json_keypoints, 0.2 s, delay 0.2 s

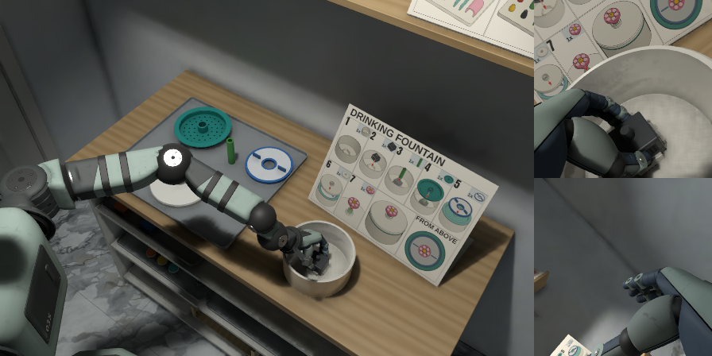R 445 -335 341, 54 83 16, 83 -55 4, 81, tips 13 -10 103, 18 89 104, 3 90 105, -11 90 102. L 686 196 36, 25 -22 -94, -67 -74 0, 34, tips 14 -15 104, 20 -62 105, 6 -62 105, -9 -36 47. Camera 503 -506 1193, 5 65 -76, 100 -8 0
{"right": {"points": [379.9, -434.6, 321.6, 403.1, -307.7, 338.8, 486.8, -363.3, 342.3], "thumb": [12.5, -10.3, 103.3], "index": [17.8, 89.0, 104.3], "middle": [3.3, 89.6, 105.3], "ring": [-10.6, 89.9, 102.2]}, "left": {"points": [656.4, 222.3, 149.0, 668.1, 175.6, 35.7, 704.5, 216.1, 35.9], "thumb": [13.8, -14.7, 104.5], "index": [20.1, -61.8, 105.4], "middle": [5.7, -61.8, 105.1], "ring": [-8.5, -35.9, 46.6]}}

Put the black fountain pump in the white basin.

{"right": {"points": [379.6, -434.4, 321.6, 403.0, -307.6, 338.8, 486.6, -363.4, 342.4]}, "left": {"points": [657.0, 222.5, 148.7, 667.2, 175.1, 35.3, 705.4, 217.2, 35.4], "thumb": [13.8, -13.6, 104.4], "index": [20.2, -62.9, 105.3], "middle": [5.6, -62.9, 105.1], "ring": [-8.5, -36.0, 46.5]}}
